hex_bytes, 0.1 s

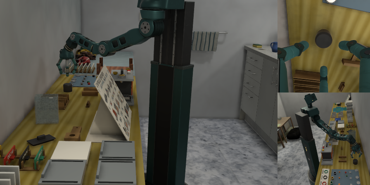R -449 495 2169, 0 100 0, 95 0 -31, 73, tips 0 -45 153, 39 22 153, -39 22 152. Base. Camera 620, 1 27 96, 100 -3 0

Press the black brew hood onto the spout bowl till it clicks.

8017FE880800800800817800800800800800800800800800800800800
